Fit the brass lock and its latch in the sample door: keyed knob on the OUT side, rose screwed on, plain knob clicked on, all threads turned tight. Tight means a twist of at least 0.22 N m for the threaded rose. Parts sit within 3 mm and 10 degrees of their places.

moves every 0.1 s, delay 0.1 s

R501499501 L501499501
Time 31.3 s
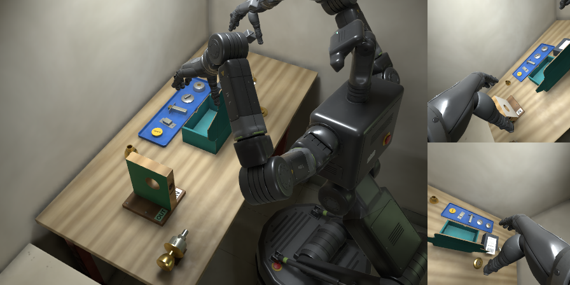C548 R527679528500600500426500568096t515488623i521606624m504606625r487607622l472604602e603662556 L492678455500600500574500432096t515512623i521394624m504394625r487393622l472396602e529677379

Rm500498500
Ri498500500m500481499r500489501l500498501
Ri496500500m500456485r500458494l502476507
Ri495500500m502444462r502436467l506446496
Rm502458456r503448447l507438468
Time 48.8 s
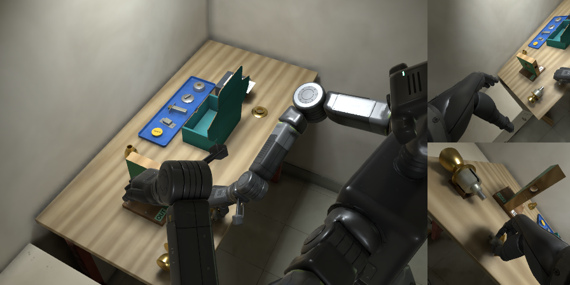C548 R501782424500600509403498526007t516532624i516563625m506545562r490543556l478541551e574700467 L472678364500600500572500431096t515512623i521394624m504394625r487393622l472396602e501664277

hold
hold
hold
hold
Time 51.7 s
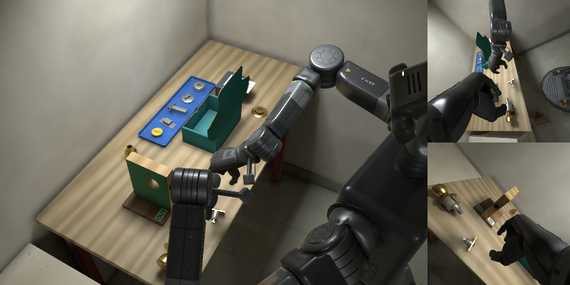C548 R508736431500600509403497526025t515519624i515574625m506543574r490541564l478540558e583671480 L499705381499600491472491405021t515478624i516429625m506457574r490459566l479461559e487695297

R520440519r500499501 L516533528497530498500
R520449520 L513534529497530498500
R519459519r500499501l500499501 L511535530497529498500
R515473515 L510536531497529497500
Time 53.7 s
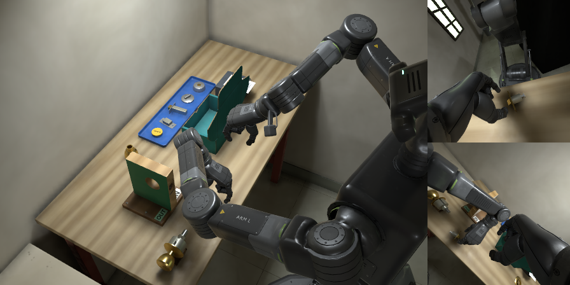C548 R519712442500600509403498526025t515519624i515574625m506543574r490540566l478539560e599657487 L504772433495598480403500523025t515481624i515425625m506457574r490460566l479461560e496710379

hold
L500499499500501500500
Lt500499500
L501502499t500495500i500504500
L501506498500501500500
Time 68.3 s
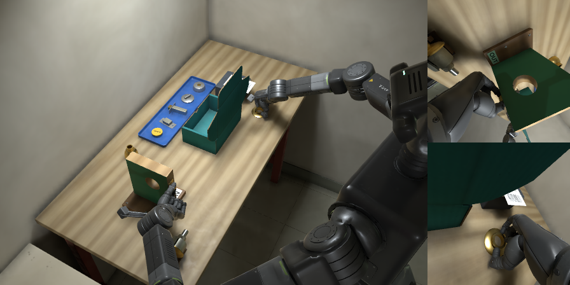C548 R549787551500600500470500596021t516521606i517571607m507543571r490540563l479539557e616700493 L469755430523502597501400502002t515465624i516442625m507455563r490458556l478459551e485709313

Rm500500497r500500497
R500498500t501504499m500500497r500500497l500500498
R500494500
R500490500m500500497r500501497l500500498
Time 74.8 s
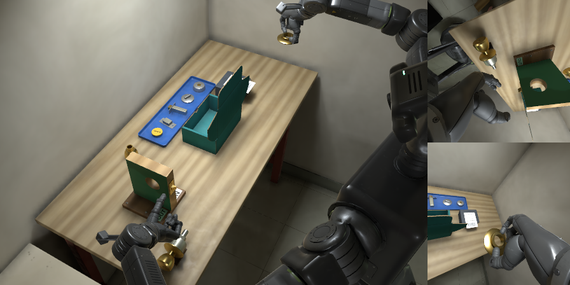C548 R563690537500600500470500595022t517521607i517571608m507545563r490542556l478541551e646658495 L467737397525512596468407520072t515496625i524409626m506409625r490459566l479461559e490691291

L488509445485499475500
L490526450486498476500
L491539455486498477500e496510509
L493549463487497479500
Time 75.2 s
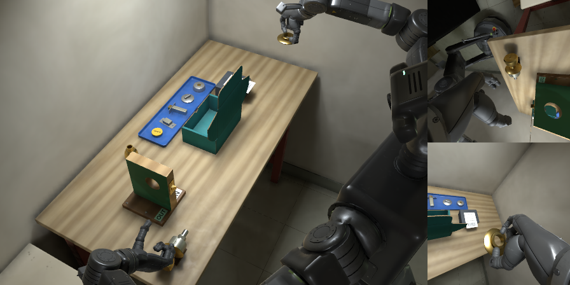C548 R563690537500600500470500595022t517521607i517571608m507545563r490542556l478541551e646658495 L462745377528522593440428535078t515500624i524407625m506407625r490460566l479461559e490691291

L495554472489497482500
L498553481491497486500
L500547489493498490500
L502536496495499493500
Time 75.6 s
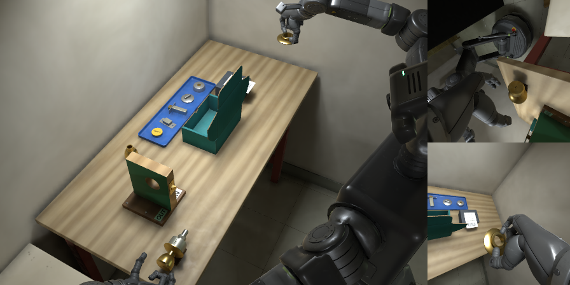C548 R563690537500600500470500596022t517521607i517571608m507545563r490542556l478541551e646658495 L460766368530528591426446540078t515500624i524407625m506407625r490460567l479461559e488701299

L503524501
L502512502
L501504501499499500500
Rt499504499r500501500
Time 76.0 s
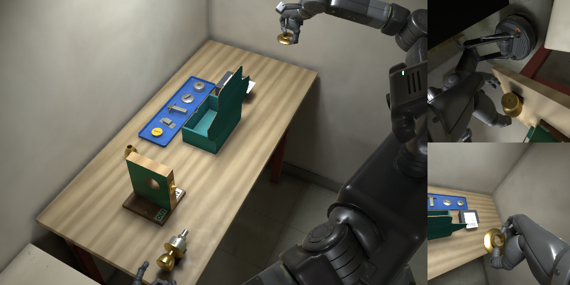C548 R563690537500600500470500596022t517521607i517571608m507545563r490542556l478541551e646658495 L461773368530529591424450541078t515500624i524407625m506407625r490460567l479461559e487706303

hold
hold
hold
hold
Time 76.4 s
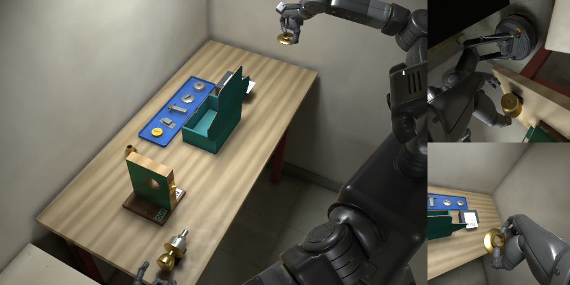C548 R563690537500600500470500595022t516521607i517571608m507545563r490543556l478541551e646658495 L461773368530530591424450541078t515500624i524407625m506407625r490460567l479461559e487706303

hold
L501498501
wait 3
L501500503t500495500i500506500m500505500
L503502508
L505504515t500495500i500506500m500505500
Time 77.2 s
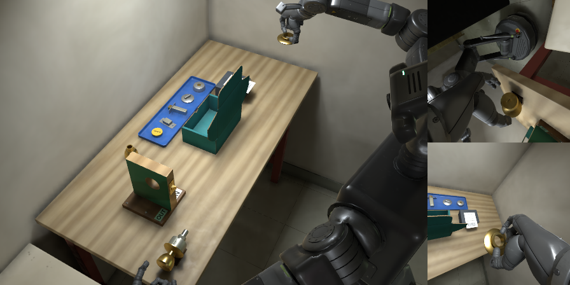C548 R563690537500600500470500595022t516521607i517571608m507545563r490543556l478541551e646658495 L461773369530530591424450541073t515498624i524410625m506409625r490460567l479461559e487706304

L506505518t500495500i500506500m500505500
L507505519t500495500i500506500m500505500
L506505516i500506500m500505500
L505503511t500496500i500505500m500505500
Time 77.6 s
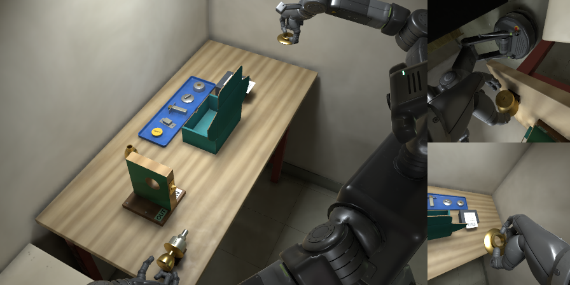C548 R563690537500600500470500596022t516521607i517571608m507545563r490543556l478541551e646658495 L463775376530530591424450541060t515492624i524417625m506416625r490460567l479461559e487708307

L503501507t500496500i500505500m500505500
Lt500495500i500505500m500505500
Lt500496500i500500501m500505500
Lt500496500i500499500m500505500
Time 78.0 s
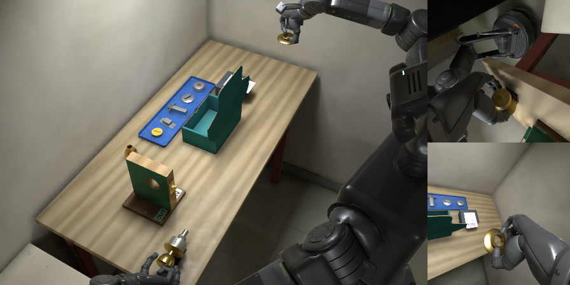C548 R563690537500600500470500595022t516521607i517571608m507545563r490543556l478541551e646658495 L464776379530530591424450541050t515487624i524422625m506422625r490460567l479461559e487709308

Lt500496500m500505500
Lt500496500m500505500
Lt500494499i500503500m500503499r500500499
Lt501478496i499512499m500511497r500500497l500500498
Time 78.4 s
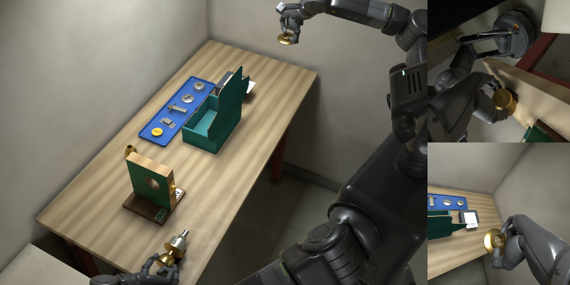C548 R563690537500600500470500596022t516521607i517571608m507545563r490543556l478541551e646658495 L464776379530530591424450541046t515484625i524421625m506425626r490460566l479461559e487709308

Lt503463489i498519497m500518493
Lt504459486i498521495m499521492r500500497l500500497
Lt504458485i498522495m499523492r500500497
Lr500500497l501500498
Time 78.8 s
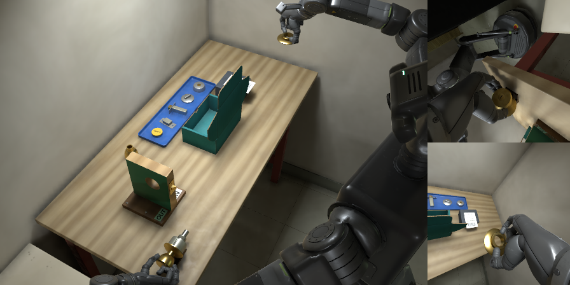C548 R563690537500600500470500596022t516521607i517571608m507545563r490543556l478541551e646658495 L464776379530530591424450541042t515482624i524423625m506426625r490460563l479461557e487709308

Lm500522492r500500497l501499498
L501497500t503465489i498518496m500518494r500500497l500499498
L501492500t503470492i499516497m500516495l500500498
L501483500r500499497l500500498
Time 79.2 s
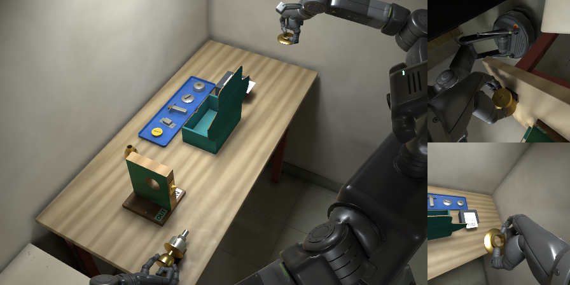C548 R563690537500600500470500596022t516521607i517571608m507545563r490543556l478541551e646658495 L464776379530530591424451541042t515482624i523423625m506426625r490460560l479460554e487708307

Rt501504499 L501474500l500499498
L501464500t502466489i498518496m500518493l500499498
L501457499t501468490i497517496m500517494r499499499e498477486
L501453499t502464488i497519496m500519493r499499499l500499499
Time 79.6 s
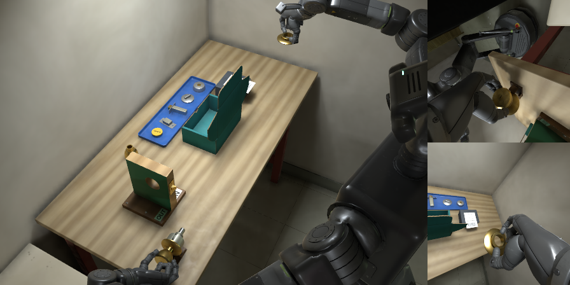C548 R563690537500600500470500596022t517521607i517571608m507545563r490543556l478541551e646658495 L464766379530530591424450541041t516482624i525423625m506427625r490459557l479459552e486702302

L501455499t502461486i497521495m500519493
L501466500t502460485i497523494r500499499
L501476500501501500500r500498499
L501488500
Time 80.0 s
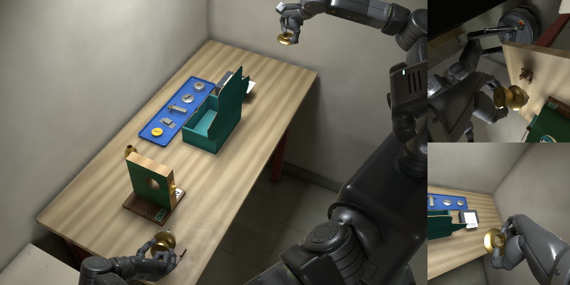C548 R563690537500600500470500596022t517521607i517571608m507545563r490543556l478541551e646657495 L464751378530530591424451541039t516480624i524423625m506429625r490458556l478458551e487696298

hold
hold
hold
hold
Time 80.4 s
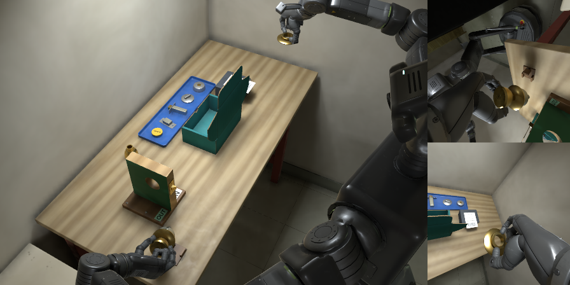C548 R563690537500600500470500596022t517521607i517571608m507545563r490543556l478541551e646657495 L464749379530530591424450542039t516480624i524423625m506429625r490457556l478458551e486696298

L502500500501501500500
L503502502501503500500
L503505504500506500500
L504506506500508500500
L504508507500509500500
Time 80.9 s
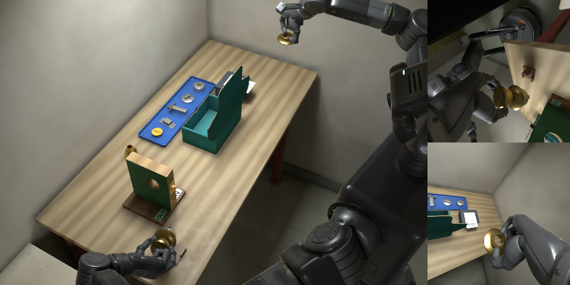C548 R563690537500600500470500595022t517521607i517571608m507545563r490543556l478541551e646657495 L465750380535530589426450546039t516480624i524423625m506429625r490457556l478458551e485698302

L504509507501510500500
L504510507501510500500
L505510507500510500500
L505510507500510501500
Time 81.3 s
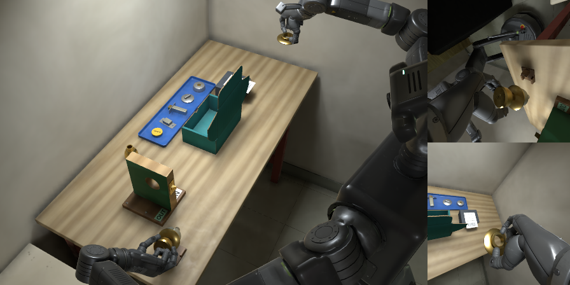C548 R563690537500600500470500596022t517521607i517571608m507545563r490543556l478541551e646657495 L466755382547529584433450555039t516480624i524423625m506429625r490457556l478458551e483702310

L504509507500509501500
L504509506500508500500
L504509505500508500500
L503510503t501461485
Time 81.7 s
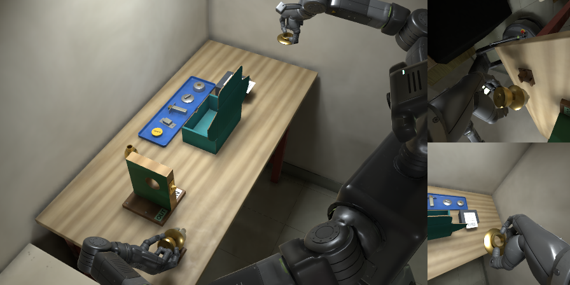C548 R563690537500600500470500595022t517521607i517571608m507545563r490543556l478541551e646657495 L468759385556529577440450563039t516480624i524423625m506429625r490457556l478458551e482705317

L502510502501503500500
L501508500
L501504500
L501501499
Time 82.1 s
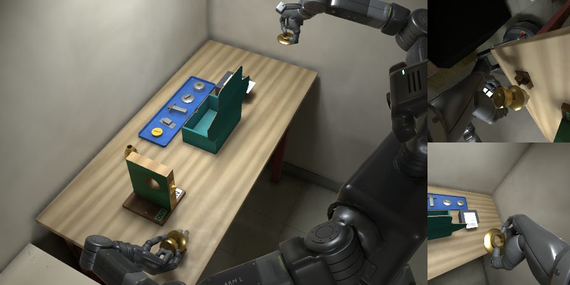C548 R563690537500600500470500595022t517521607i517571608m507545563r490543556l478541551e646657495 L468763385560529575443450565039t515480624i524423625m506429625r490457556l478458551e482707320

hold
hold
hold
L501499500
L501501500
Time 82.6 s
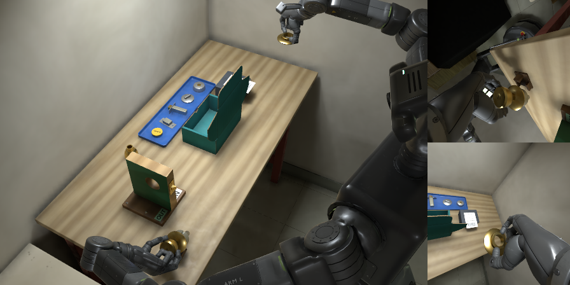C548 R563690537500600500470500596022t517521607i517571608m507545563r490543556l478541551e646657495 L469763385560529575443450565039t515480624i524423625m506429625r490457556l478458551e482707320

L500503499
L500504498500499500500
L499504496500497500500
L499504495500494500500
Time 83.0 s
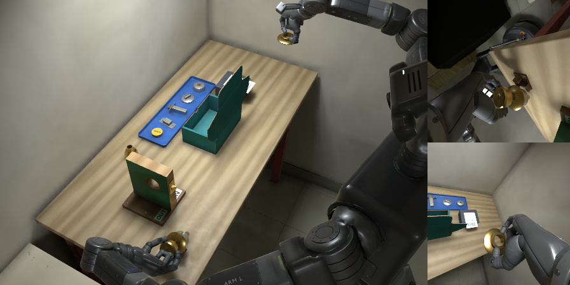C548 R563690537500600500470500596022t517521607i517571608m507545563r490543556l478541551e646657495 L468765385559529575442450565039t515480624i524423625m506429625r490457556l478458551e482708320

L498505494500492501500
L498506494500492500500
L498506494500492500500
L498507494500491500500
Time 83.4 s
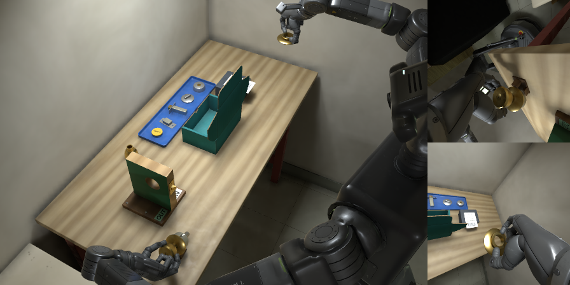C548 R563689537500600500470500595022t517521607i517571608m507545563r490543556l478541551e646657495 L467767383551529581436450559039t513480624i524423625m506429625r490457556l478458551e484708316

L498507494500492500500
L499508495500492500500t507461486i497524494
L499508495500493501500
L499507496500494501500
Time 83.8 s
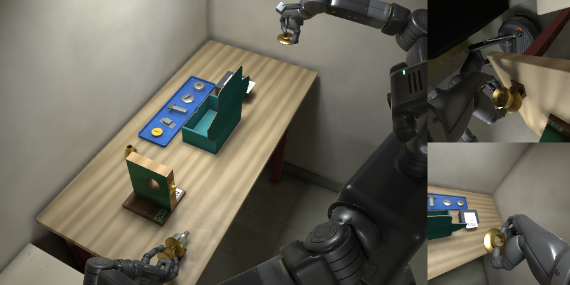C548 R563690537500600500470500596022t517521607i517571608m507545563r490543556l478541551e646657495 L466771381542529586430450551029t512474623i524426625m506433623r490457556l478458551e485709312

L499505497500495501500t504480491i499515496m499513496
L500504498t502489496m499510498
Lt498518510i502494504m501494506r500503510l501503509
L501499499500499500500t498516509i501497503m501494506
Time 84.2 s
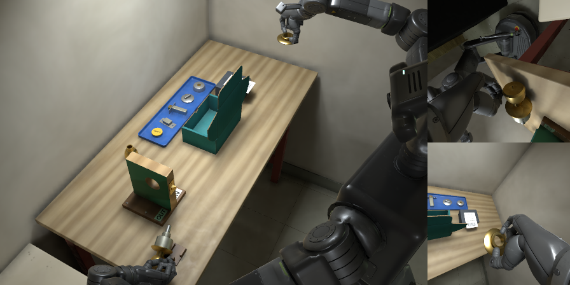C548 R563690537500600500470500596022t517521607i517571608m507545563r490543556l478541551e646657495 L465773380537529588428450547000t517448616i523442623m505450619r490457556l478458551e486709310

Lt498513507i501499502m501496505
Lt499501503i500503501
L501499500i500505500m500504501r500500501
Lt500496500i500505500m500505500
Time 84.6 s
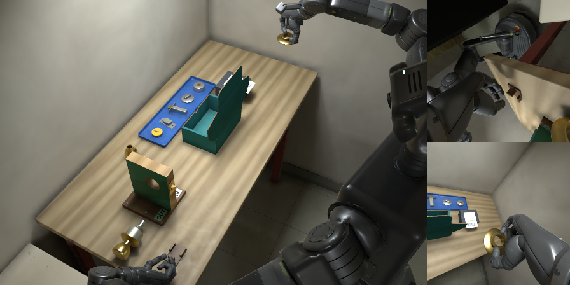C548 R563690537500600500470500595022t517521607i517571608m507545563r490543556l478541551e646657495 L465773380536529588427450547004t515461625i524440626m506445625r490460566l479461560e486709310

Lt500496500i500506500
Li500505500
Lt500497499i499504499m500502499
Lt502480492i498509496m499510495r500500498l500500498
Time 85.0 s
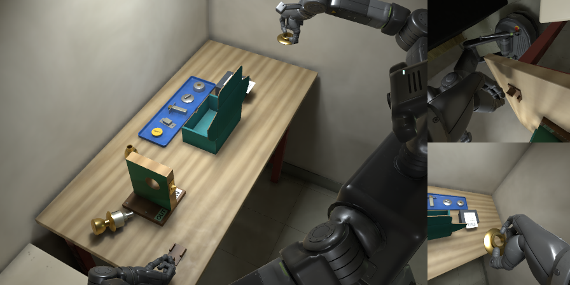C548 R563690537500600500470500595022t517521607i517571608m507545563r490543556l478541551e646657495 L465773380537529588427450547000t515458625i524447626m506448626r490460566l479461560e486709310

Lt503475488i497511495m499513493r500500497l501500497
Lt501485493i499506497m500508496r500500497
Lt500495498i499502499m501502499r500500497l501499497
Lt500500499i500501500m501500500r500500497
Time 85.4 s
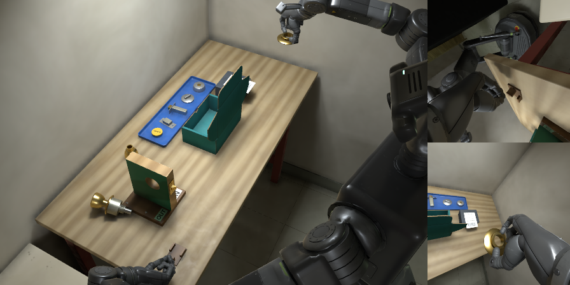C548 R563690537500600500470500596022t517521607i517571608m507545563r490543556l478541551e646657495 L465773380537529588427450547000t516454623i524448625m506451624r490460563l479461557e486709310

L501498499t499499499i500500501m499500500l500500498
L500494499500500502500t499507501i501493502m500492502r500500499l501500500
L498488500500501504500t499524502i503478502m500475503r500500502l500500502
L496482502500502509500t499537501i502468500m500464501r500501503l500500504
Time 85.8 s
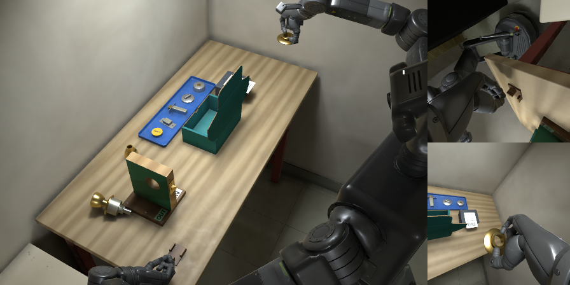C548 R563690537500600500470500596022t517521607i517571608m507545563r490543556l478541551e646657495 L465772380536530588428449547000t516459624i524443627m506446626r490460561l479460555e486708309

L495478503500504514500t500532500i500472499m500470499r500501503
L494476503500506521500i498484498r500500502
L493476505499509527500t500507499m500494498r500500502
L493477506499510530500
